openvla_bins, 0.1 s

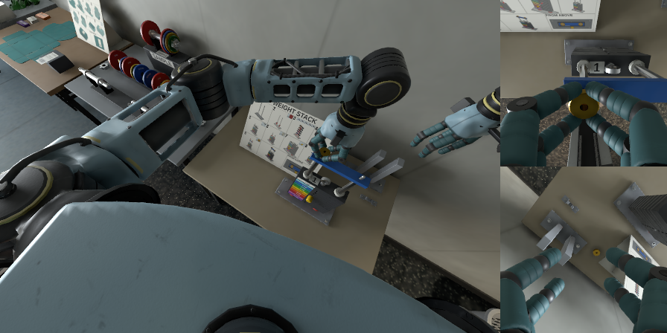R 499 -55 463, 1 45 90, -98 16 -8, 44, tips 18 -30 131, 19 30 131, -19 30 131, -19 -30 131. L 208 -41 464, 0 44 90, 83 50 -25, 2, tips 19 9 129, 19 -9 129, -19 -9 129, -19 10 129. Base. Camera 783, 0 -44 -90

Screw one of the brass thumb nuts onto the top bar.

128 128 128 128 128 128 101 128 128 128 128 128 128 128 128 128 128 128 128 128 128 130 128 128 128 0 128 128 128 128 128 128 128 128 128 128 128 128 128 128 128
